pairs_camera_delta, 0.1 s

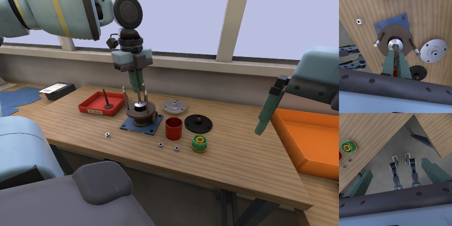R 196 48 191, 0 81 58, 70 42 -58, 110. L -109 -86 468, 0 81 58, 71 -41 57, 9. Camera 357, 0 -81 -58

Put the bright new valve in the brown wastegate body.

L: position x=+0 y=+4 z=+3 grip=-9
